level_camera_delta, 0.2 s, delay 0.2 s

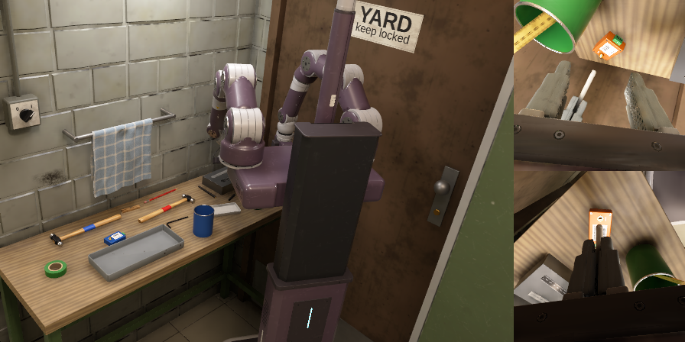R 192 873 1721, 0 100 1, 30 1 -95, 7. L 68 883 1689, 66 75 5, -39 28 88, 62. Base. Camera 1011, 5 47 88, 99 -11 0

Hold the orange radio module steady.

R500500500500500500493 L540537526531538504500 B500500500
